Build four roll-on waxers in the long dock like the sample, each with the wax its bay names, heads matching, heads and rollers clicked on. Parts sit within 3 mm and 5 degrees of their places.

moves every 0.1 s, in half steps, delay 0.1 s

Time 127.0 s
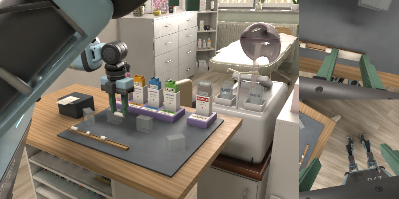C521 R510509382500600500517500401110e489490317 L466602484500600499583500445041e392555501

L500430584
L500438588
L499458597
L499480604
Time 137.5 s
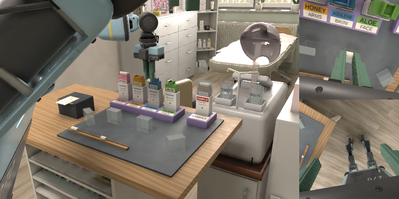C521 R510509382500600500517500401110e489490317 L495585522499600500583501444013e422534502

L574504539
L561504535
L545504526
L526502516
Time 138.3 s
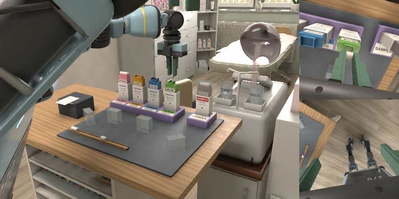C521 R510509382500600500517500401110e489490317 L516585532499600501583501444013e451532491

L498510500500502500500
L496518500
L496520502
L498516502498500498500
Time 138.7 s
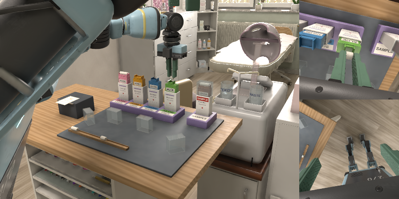C521 R510509382500600500517500401110e489490317 L515588533499600501582501443013e450533492

L500512500
L500514500500500500500
L500514500
L500516500
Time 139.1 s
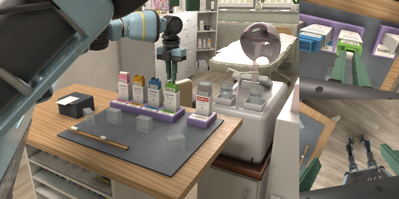C521 R510509382500600500517500401110e489490317 L515590533500600500582500443013e450534492

L498524500
L498530502
hold
L500532504
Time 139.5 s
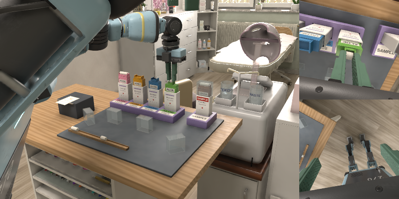C521 R509509381500600500517500401110e489490317 L515591532501600500582500443013e450534492

hold
L498532502
hold
hold
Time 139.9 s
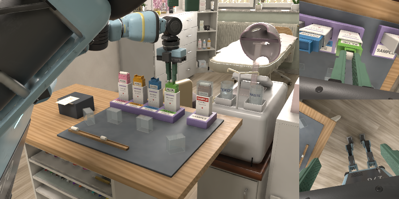C521 R510509381500600500517500401110e489490317 L515591532501600500582499443013e450534492

L498512504
L498496504
L500492502
hold
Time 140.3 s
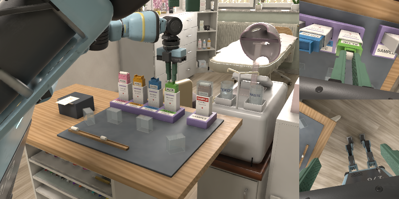C521 R510510382499600500517500401110e489490317 L515590533500600500582500443013e450534492

hold
hold
hold
L500504502
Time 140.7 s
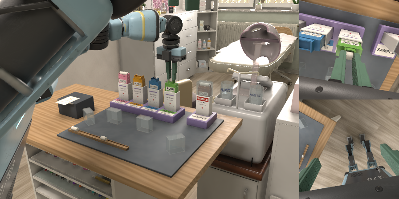C521 R510509382500600500517500401110e489490317 L515590533500600500582500443013e450534492

L500506500
hold
L498502500500500500510
L498500500500500500509
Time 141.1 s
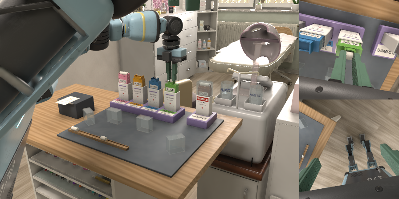C521 R510509382500600500517500401110e489490317 L515590533500600500582500443013e450534492

hold
hold
hold
hold
L500488500
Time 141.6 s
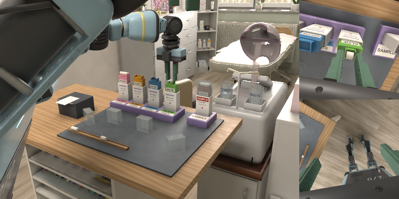C521 R510509382500600500517500401110e489490317 L515590533500600500582500443022e450534492

L496478496500500500514
L476482482
L457492468
L440498455e405502541
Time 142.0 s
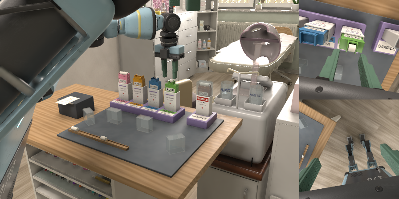C521 R510509382499600500517500401110e489490317 L512587530500600500582500443036e445532494

L429500444e399516537
L422500439
L418500435
L416500433
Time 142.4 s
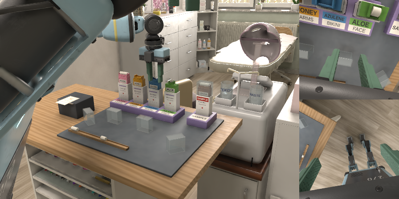C521 R510509382499600500517500401110e489490317 L494587515500600500582500443036e418536503

L413502432498498502500
L416516435
L420534439
L424552443
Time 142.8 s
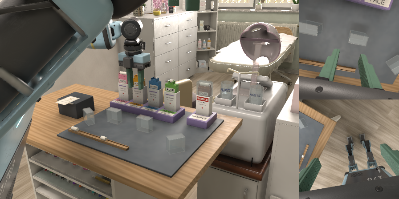C521 R510509382499600500517500401110e489490317 L478589502500600500583500444036e404542504

L431568448500500502500
L437576451e441532487
L440576453e442528483
L440576453e444528481
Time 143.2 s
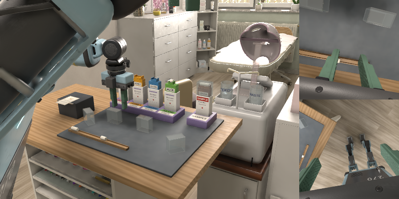C521 R510509382499600500517500401110e489490317 L462607489500600501583501444036e386554500

L442574453
L446566459
L461548469
L478528482
